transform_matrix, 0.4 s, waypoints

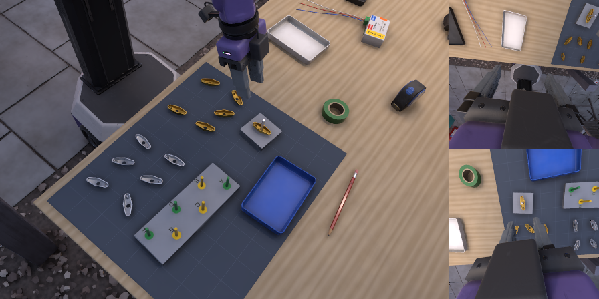R 694 -120 142, 30 5 -95, 15 -99 0, 40. L 573 128 290, 0 0 -100, 0 -100 0, 94. Camera 952 -532 704, -29 41 -87, 73 68 7
right matrix: 0.941 0.149 0.304 0.694 0.142 -0.989 0.046 -0.120 0.307 0.000 -0.952 0.142; gripper: 0.040
left matrix: 1.000 0.001 0.000 0.573 0.001 -1.000 0.000 0.128 0.000 0.000 -1.000 0.290; gripper: 0.094

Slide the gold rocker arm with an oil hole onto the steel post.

done
